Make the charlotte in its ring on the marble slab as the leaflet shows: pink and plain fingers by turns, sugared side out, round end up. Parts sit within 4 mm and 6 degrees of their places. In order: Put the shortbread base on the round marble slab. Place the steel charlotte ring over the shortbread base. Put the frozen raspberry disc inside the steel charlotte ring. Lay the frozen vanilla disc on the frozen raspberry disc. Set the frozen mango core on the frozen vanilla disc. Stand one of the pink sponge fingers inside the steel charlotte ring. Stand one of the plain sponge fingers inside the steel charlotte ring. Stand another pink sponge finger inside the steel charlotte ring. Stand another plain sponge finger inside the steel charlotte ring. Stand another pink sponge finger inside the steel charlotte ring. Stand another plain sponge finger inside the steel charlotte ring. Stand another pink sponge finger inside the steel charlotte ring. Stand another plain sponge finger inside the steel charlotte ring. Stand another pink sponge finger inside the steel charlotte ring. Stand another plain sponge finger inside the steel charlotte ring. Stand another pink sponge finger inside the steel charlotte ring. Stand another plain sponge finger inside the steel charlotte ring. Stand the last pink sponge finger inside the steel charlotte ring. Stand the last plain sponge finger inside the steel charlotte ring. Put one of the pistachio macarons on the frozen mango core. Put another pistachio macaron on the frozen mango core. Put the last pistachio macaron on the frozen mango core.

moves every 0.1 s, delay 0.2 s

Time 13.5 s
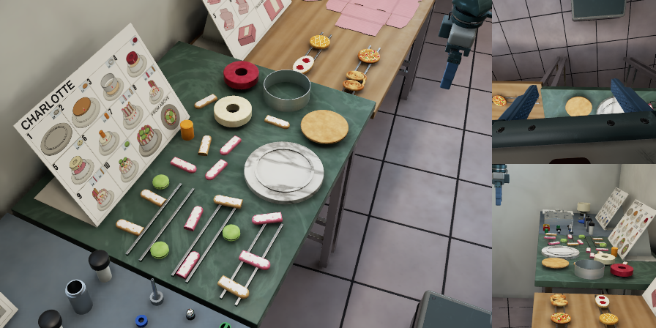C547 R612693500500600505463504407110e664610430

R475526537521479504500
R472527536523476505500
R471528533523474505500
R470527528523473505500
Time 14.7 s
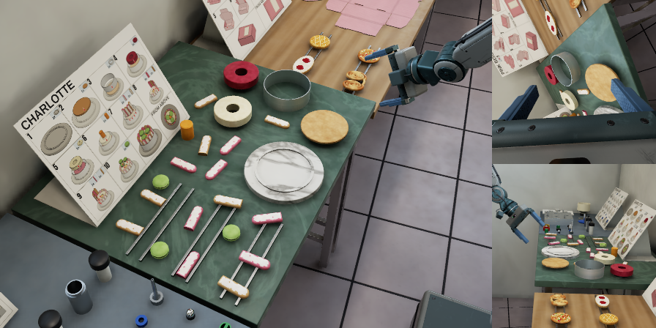C547 R580724528444563554535577447110e644617450

R480523489516481514500
R484521487514484514500
R487519486513487514500
R490516489510490512500
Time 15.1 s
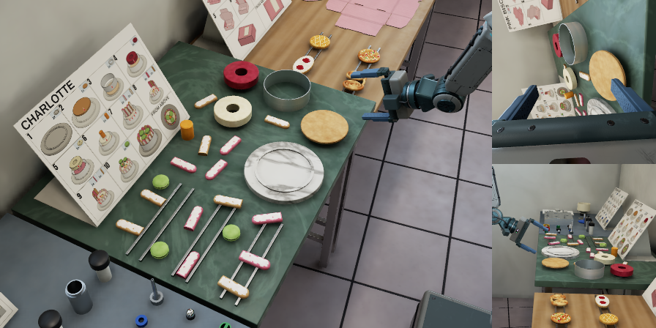C547 R571734524421540547532592476110e632627464

R493513493507493510500
R496508496504496506500
hold
R500500499
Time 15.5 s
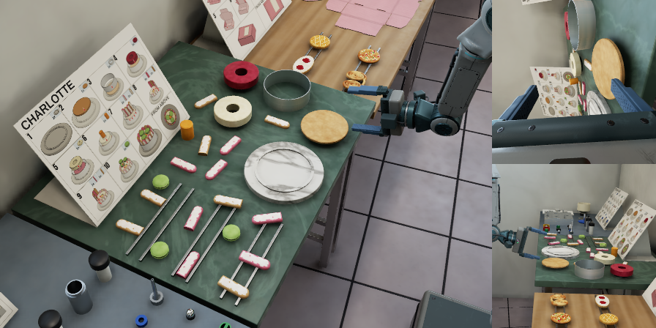C547 R567740520411522540520598491110e624641477

hold
hold
R500505500
R500513500
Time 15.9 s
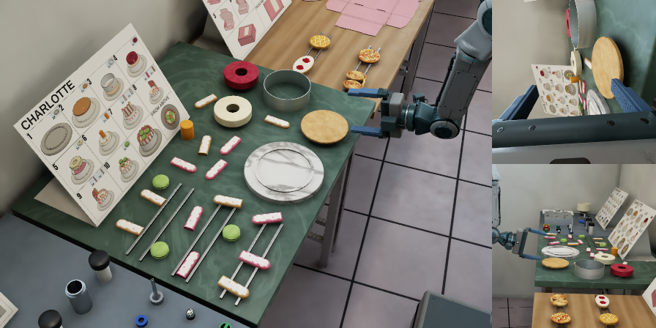C547 R567741520410521539519598492110e623643478

R498519500
R496518501
R492512502
R489506504
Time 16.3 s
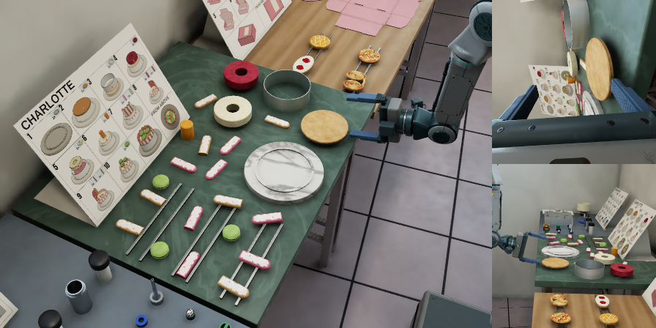C547 R566746520410521539519598492110e621646480

R488501505
R489501505
R491501504498500496500
R490502504495499489460
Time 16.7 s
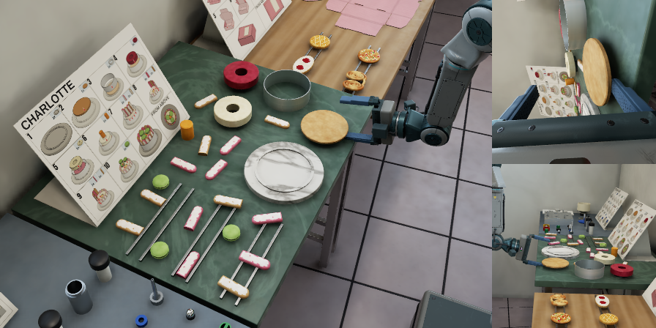C547 R563748522410521539519598492109e618650481

R490502504494499485460
R491501503493500483468
R495501502495501487500
hold
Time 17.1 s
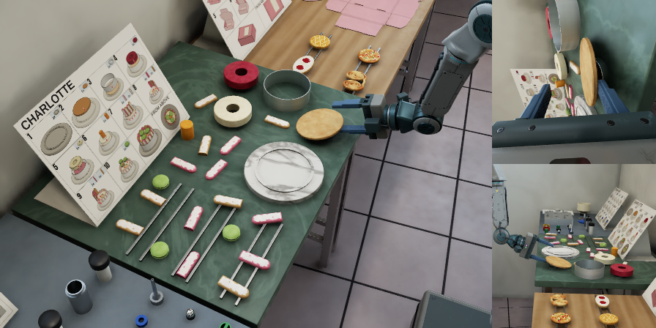C547 R559749523415537537534593486060e619645477

R500501501499500498500
R501499501499500500460
R501499500500500500460
R500500500500500500477
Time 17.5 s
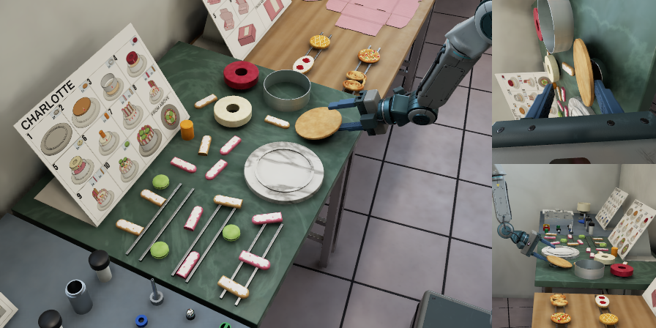C547 R558749524419546536542589482045e620641473

R500500500
hold
hold
hold
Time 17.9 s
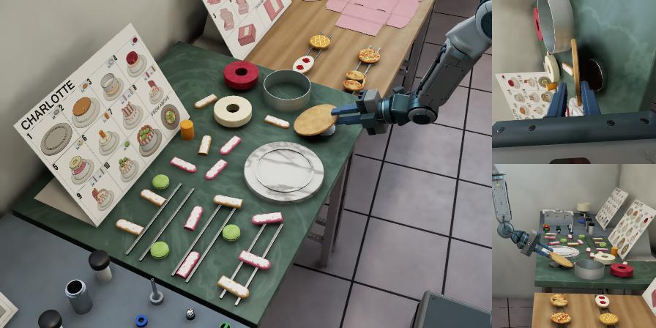C547 R558749524418546536542589482020e620641473

hold
R500500500
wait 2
R500492500
R499485499
R496479493501498500500
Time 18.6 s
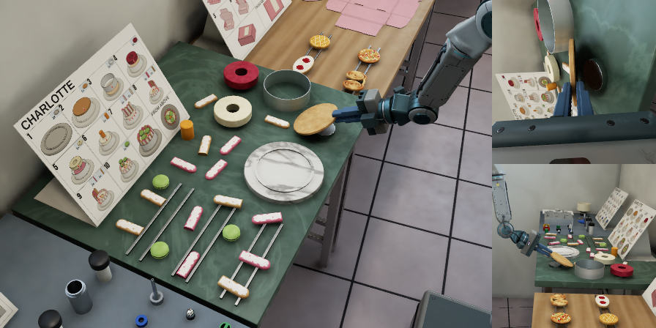C547 R558749524418546536542589482007e620641473

R490479485500495499500
R480482473499490498500
R471485461499486498500
R465489453500483498500
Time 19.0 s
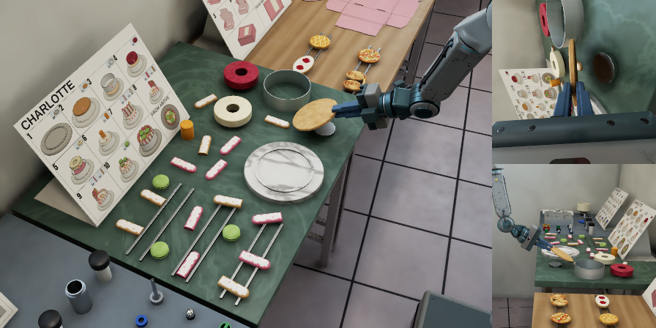C547 R557743522418546534543589483007e623635469

R464491451500482497500e500495490
R466494451499483497500
R469495455499484497500
R475498463500487498500
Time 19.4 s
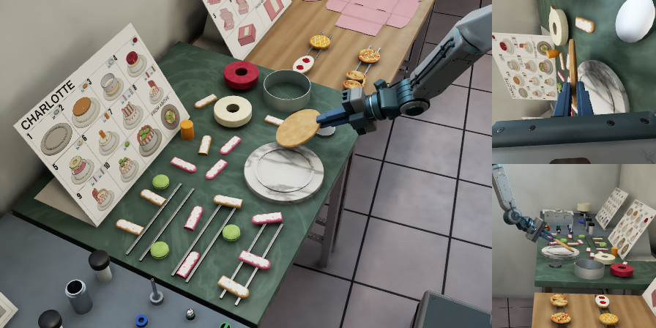C547 R543737504415550514549587493007e623632463

R482501474500490499500
R491502486
R497501496500498500500
R500500500
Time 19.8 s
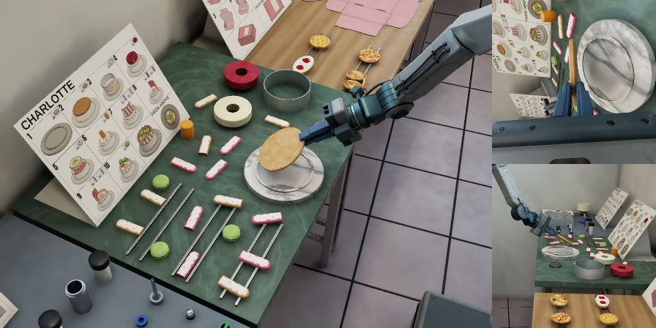C547 R532737489415553498553585502007e621632461

hold
hold
R501503500
R502505500
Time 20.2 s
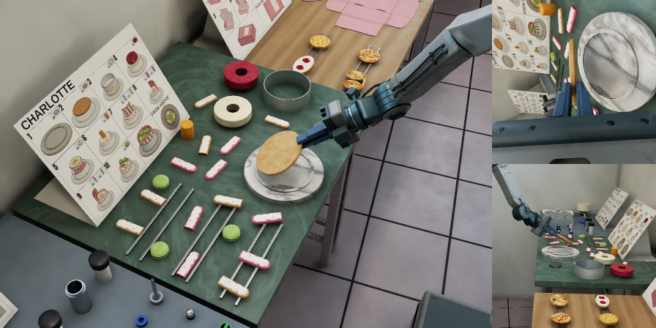C547 R531737488415553497553585503007e621632461

R502507500
R502507500
R502508500
R501508500
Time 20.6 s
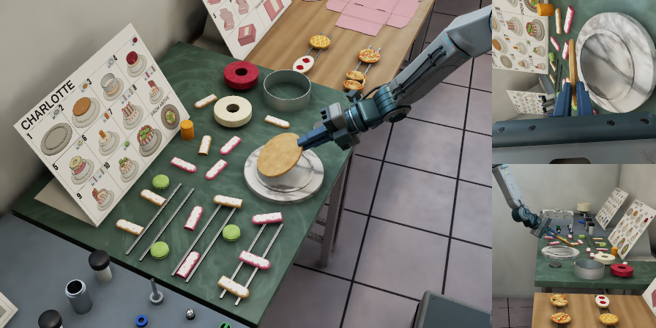C547 R532739488415553497553585503007e620633462

R500507500
R500506500500500500532
hold
hold
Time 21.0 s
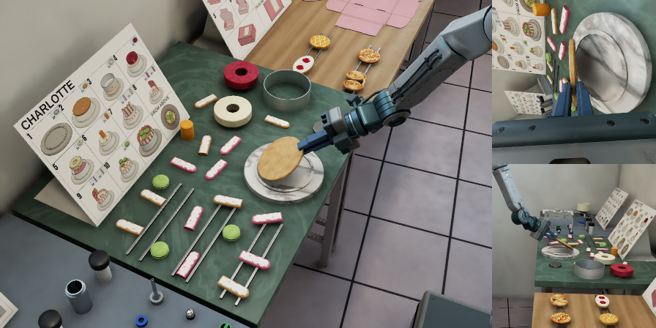C547 R532742488415553497553585503007e618635463

hold
R500501500
R502506500500500499500
R504512500500500498500
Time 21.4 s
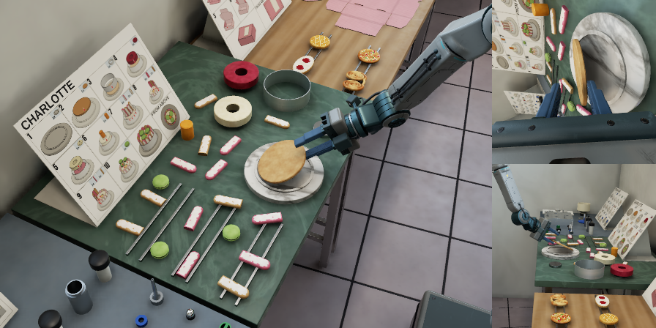C547 R532743488415553497553585503039e618636463

R505515501501500496500
R504515501501500495500
R503513500500500494500
R502512500500500493500
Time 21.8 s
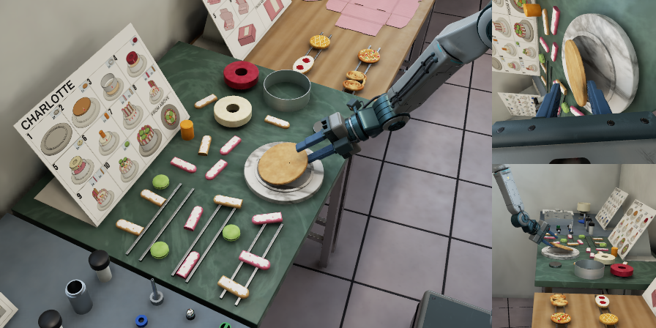C547 R534748488417556497556583503039e617637464

R501509500500500493500
R501507500501500494500
R501505500501500495500
R501504500500500496500
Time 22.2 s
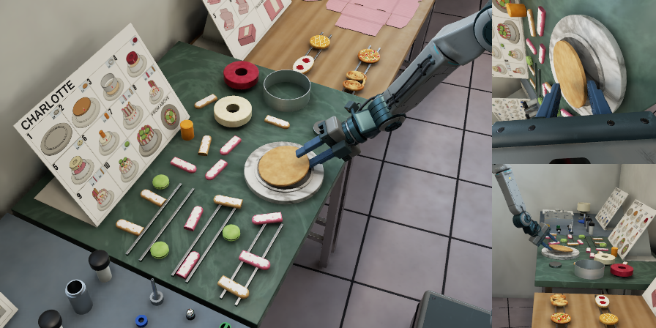C547 R535752488423564497563577503039e615638464

hold
hold
hold
R504500500
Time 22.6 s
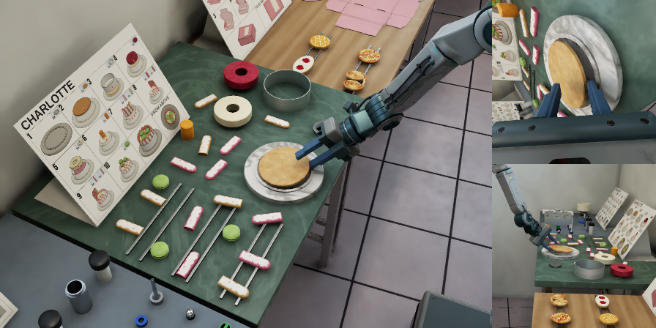C547 R535753488426567497567574503039e615638464

R508499500
R511495501
R511491501
R511486502501501499500
R511483504501504498500
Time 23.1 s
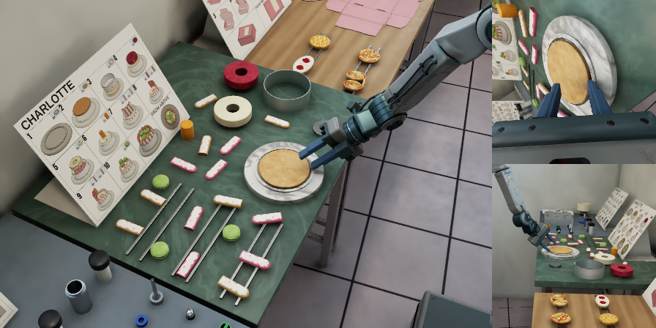C547 R537753488426567497567574503039e616637464

R516485511502511495500
R523492518503518492485
R531497525503526488500
R538499529502531485500
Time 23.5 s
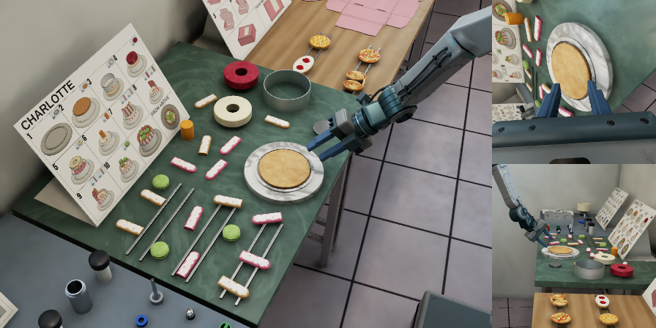C547 R543747490428569503569572500039e622631460

R544500531499533483500
R546501531496534483500
R547501532492534483500
R547502530488533483500
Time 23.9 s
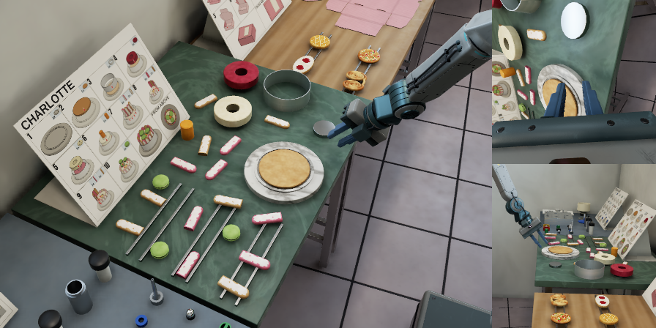C547 R557746501449581530576558472024e624626450

R548502529484531485500
R547503526480529487500
R542503522479525490500e517509536
R537504519479522493500
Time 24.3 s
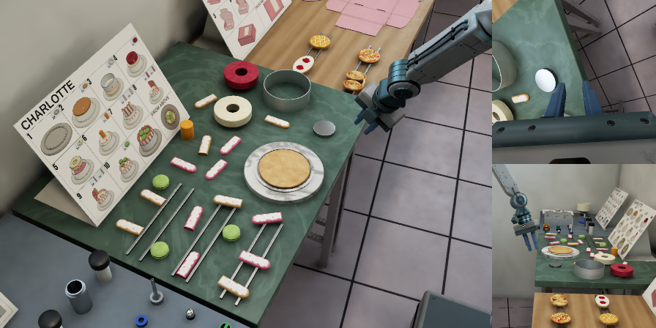C547 R577746513484594531564534431024e631625457

R528505513483516496500
R519505509488510498500
R509503504494505499500
R503501502
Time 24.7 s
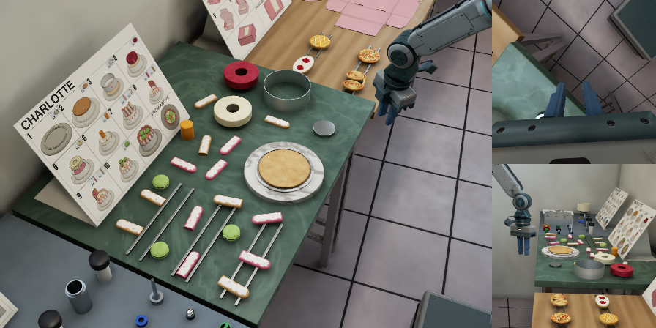C547 R592748520499600506540506409024e637629471

hold
hold
B503500500
B512500500
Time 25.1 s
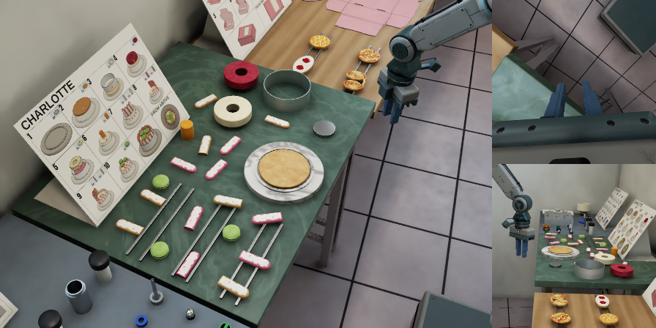C547 R595749521500600501536501407024e638630474

B525500500
B539500500
B550500500
B559500500
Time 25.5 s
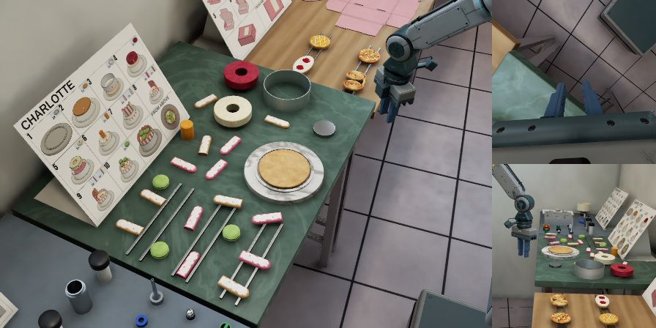C547 R591748523500600501536501407024e634630475

B565500500
B568500500
B567500500
B563500500
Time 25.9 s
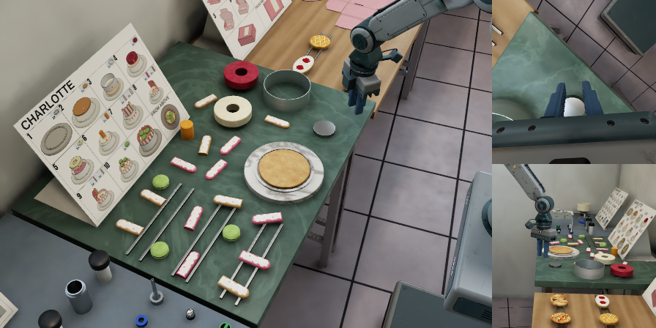C547 R570749532500600501536501407024e614630484

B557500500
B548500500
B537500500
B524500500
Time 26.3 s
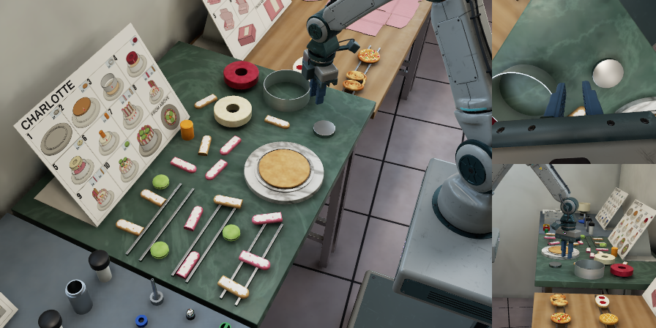C547 R546749542501600501536501407024e590630495

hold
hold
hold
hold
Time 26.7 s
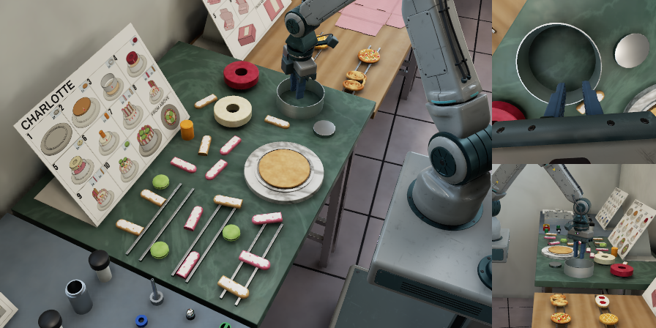C547 R535749547501600501536501407024e579630499

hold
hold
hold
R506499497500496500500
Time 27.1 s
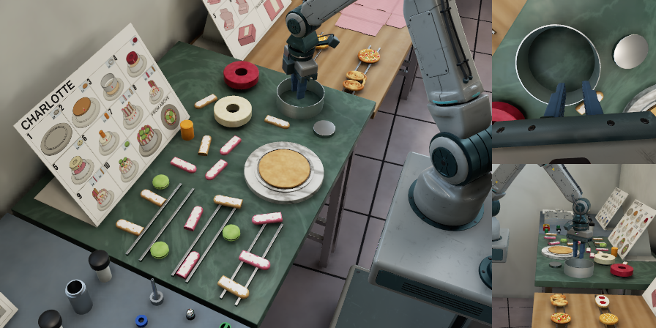C547 R536749547500600501536501407024e580630499

R514499494500492500500
R523498490500487500500
R527498488500484500500
R525500489499486500500
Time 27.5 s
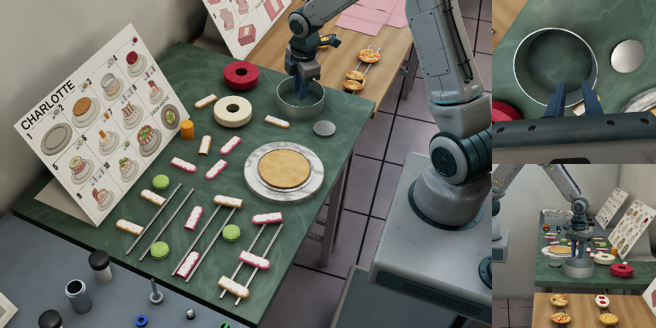C547 R539749545500600501541501409024e582629498

R518501491499489500500
R510502495
hold
hold
